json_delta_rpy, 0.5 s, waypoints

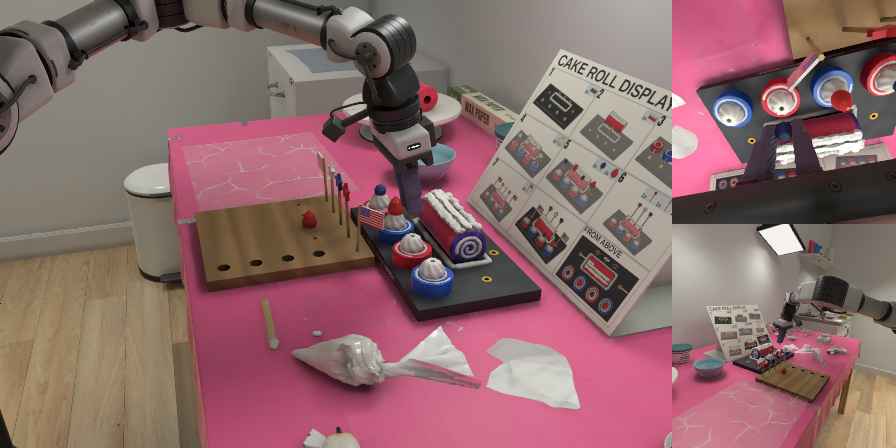R 786 -16 878, 21 0 -98, 2 100 0, 18. Base. Camera 455 -801 1280, 24 86 -46, 96 -28 -1

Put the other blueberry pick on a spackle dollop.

{"arm": {"position": {"x": 2.1, "y": -2.0, "z": -13.4}, "rotation": {"roll": -0.1, "pitch": -0.3, "yaw": 0.0}, "grip": 0.13}, "base": {"forward": 0.0, "left": -0.1, "turn_left": 0.0}}
